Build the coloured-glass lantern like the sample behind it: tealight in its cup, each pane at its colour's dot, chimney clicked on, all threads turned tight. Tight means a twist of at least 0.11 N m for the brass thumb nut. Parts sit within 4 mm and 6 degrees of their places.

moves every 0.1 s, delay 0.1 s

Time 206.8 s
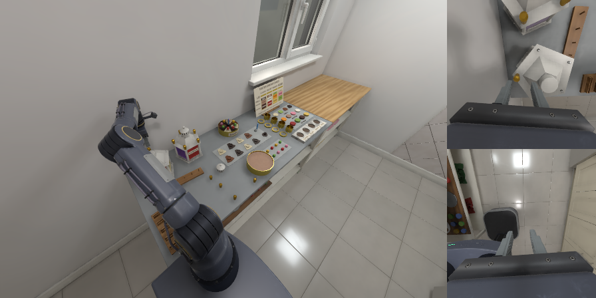C546 R612622228500600500567500426036e563539172 L395645402498600503552503415040e425575329 E547546

L561516481499492499500e514471485
L560521482499492499500e515478491
L560523481499492499500e516481495
L561525481499492499500e516486499
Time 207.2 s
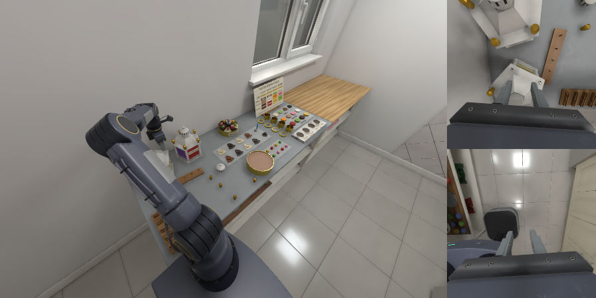C546 R612622228500600500567500426036e563539172 L418649395497600502561503421040e431561322 E547546

L561524481500491499500e515489502
L560524482500491499500
L561524481500492499500
L561525481499492498500
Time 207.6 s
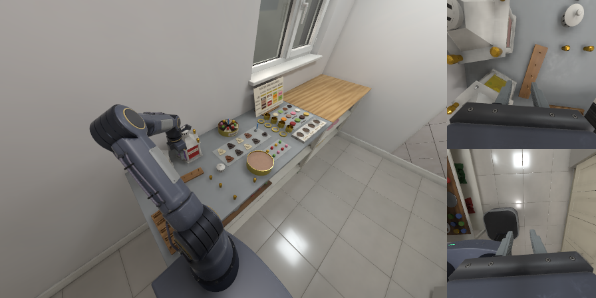C546 R612622228500600500567500426036e563539172 L442659388498600501570502429040e438556323 E547546

L559524482499492499500
L558525483500492499500
L554528484500494499500
L545532486500495499500e509517526
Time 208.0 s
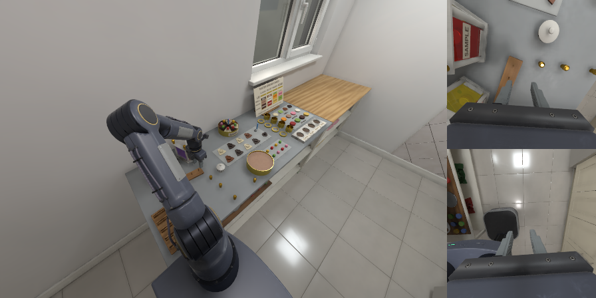C546 R612622228500600500567500426036e563539172 L467669381499600500578501437040e444556329 E547546

L530531490500496499500
L516527494
L505519497
L501512499500499500500
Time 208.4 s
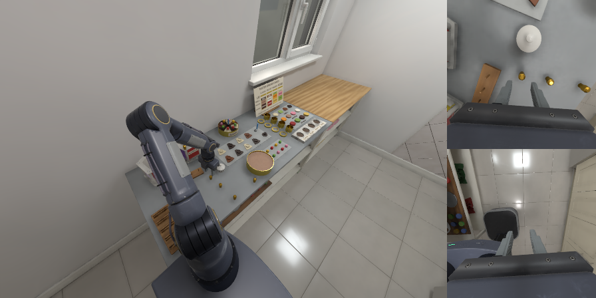C546 R612622228500600500567500426036e563539172 L480682376500600500581500442040e447563339 E547546

L500505499
hold
hold
hold
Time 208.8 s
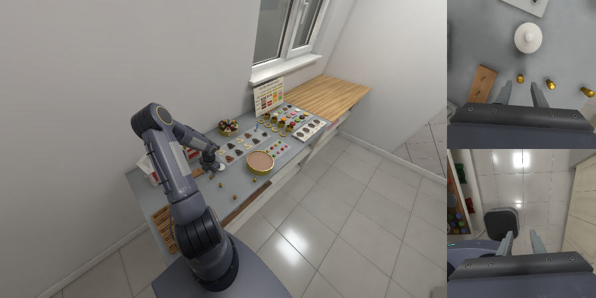C546 R612623228500600500567500426036e563539172 L481685376500600500582500442040e448565341 E547546

hold
hold
hold
L498500500
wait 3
L500504500
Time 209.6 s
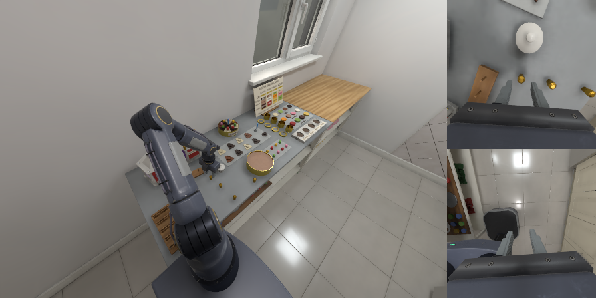C546 R612622228500600500567500426036e563539172 L480685376500600500582500442040e447565341 E547546

L499509500
L499516500
L499519500
L499517500
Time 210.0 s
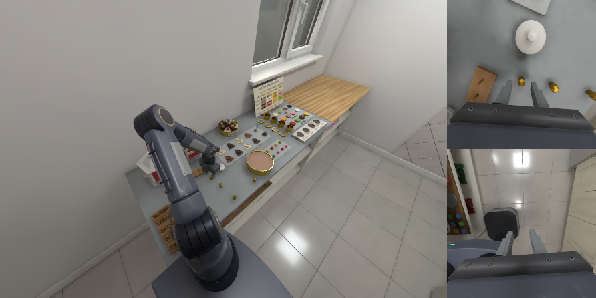C546 R612622228500600500567500426036e563539172 L480690377500600500582500442040e448568343 E547546

L500512500
hold
L500501499
hold
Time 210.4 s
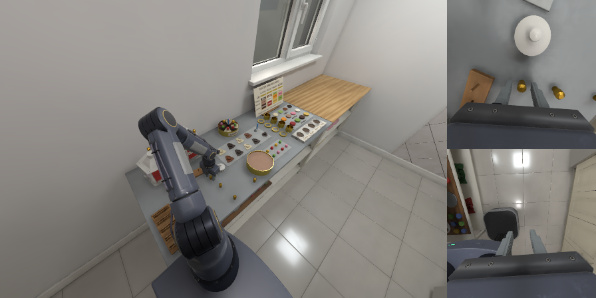C546 R612623228500600500567500426036e563539172 L480695377500600500582500442040e448572346 E547546

hold
L500499499500500500475
hold
hold
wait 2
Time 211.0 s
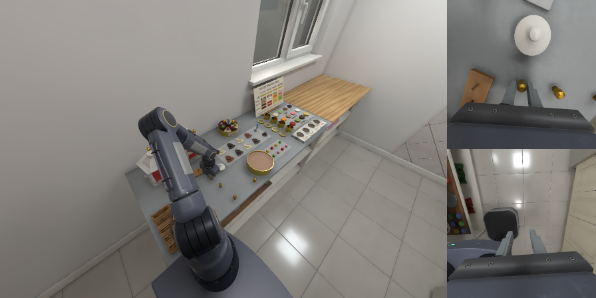C546 R612623228500600500567500426036e563539172 L480695377500600500582500442019e448572346 E547546

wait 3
L499492499
L498484499500497500500
L491473498500482500500e496480483
L483466497500464499500e496473475
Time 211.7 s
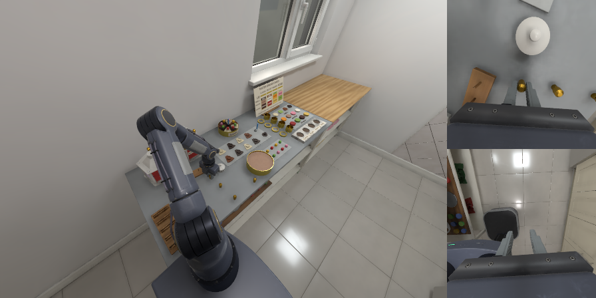C546 R612622228500600500567500426036e563539172 L480692377500600500582500443018e448570344 E547546

L471465496500453499500e497470471
L463469494500449500500e498472471
L458474493500448500500
L457477494500448500500
